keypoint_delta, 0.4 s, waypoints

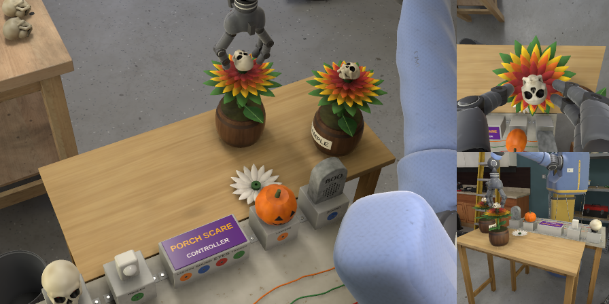R 65 1199 1373, -1 100 1, 92 0 40, 72, tips 0 -48 177, 15 47 178, -15 46 178. Base. Camera 1499, 2 76 65, 100 -2 0

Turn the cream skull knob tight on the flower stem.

R500500500514500507485500494t500509500i500491500m500492500 B500500500
